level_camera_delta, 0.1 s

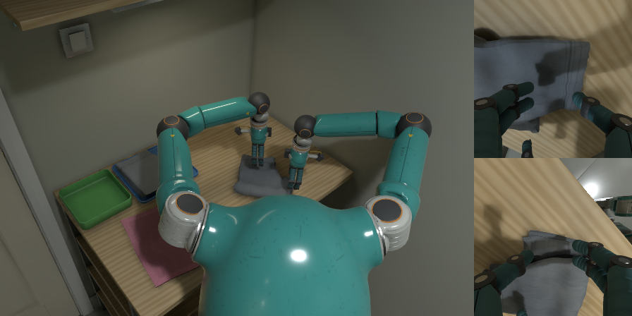R 230 964 960, -4 100 4, -4 4 -100, 51, tips 0 -34 146, 12 33 147, -12 33 147. L 121 952 1056, 9 100 2, 16 -4 99, 50, tips 0 34 145, 12 -33 146, -12 -33 146. Base. Camera 1820, 3 67 74, 100 -4 0

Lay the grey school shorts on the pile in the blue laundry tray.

R491492491501502500501t500500500i500501500m500501500 L488494474501500499502t500501501i500499500m500498500 B500500500
